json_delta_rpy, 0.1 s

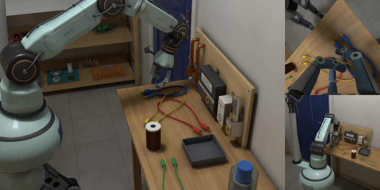R 501 80 79, -43 -1 -90, 88 19 -43, 24, tips 0 25 111, 15 9 146, -15 9 146. Base. Camera -28 -1247 920, 28 80 -53, 93 -35 -3

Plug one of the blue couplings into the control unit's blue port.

{"arm": {"position": {"x": 4.3, "y": 2.9, "z": -11.3}, "rotation": {"roll": -0.8, "pitch": 0.0, "yaw": -2.3}}}
